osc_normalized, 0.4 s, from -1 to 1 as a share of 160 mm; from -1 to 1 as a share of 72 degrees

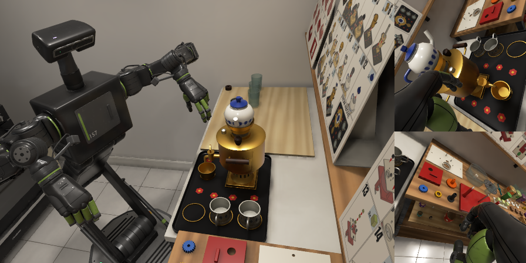R 391 -300 257, 0 0 -100, 100 0 0, 8, tips 17 31 106, 18 64 108, 7 43 74, -10 41 66, -22 39 60. L 365 251 259, 4 15 -99, -95 31 1, 86, tips 15 4 124, 24 -97 126, 6 -97 126, -10 -40 66, -21 -40 59. Base. Camera 959 -502 827, -52 64 -56, 82 56 -12

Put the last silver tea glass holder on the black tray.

[-0.003, 0.003, 0.002, 0.000, 0.000, 0.000, 0.84, 0.000, 0.000, 0.000, 0.000, 0.000, 0.000, 0.000, 0.000, 0.000, 0.000, 0.000, 0.000, 0.000, 0.000, 0.000, -0.108, 0.550, -0.158, -0.021, 0.009, -0.018, -0.79, 0.000, 0.000, 0.000, 0.000, 0.000, 0.000, 0.000, 0.000, 0.000, 0.000, 0.000, 0.000, 0.000, 0.000, 0.000, 0.000, 0.000, 0.000]
